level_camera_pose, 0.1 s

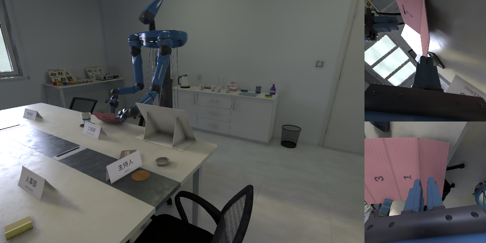R -659 552 1848, 1 78 -63, 0 63 78, 13. L -558 535 1658, -78 38 50, -16 65 -74, 1. Base. Camera 614, 0 33 95, 100 0 0
R335638712501578437500563578013 L360634664422538550484565426001 B500500500

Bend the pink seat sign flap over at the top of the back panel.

R337629709496579439507561579014 L360635663422543545478548415001
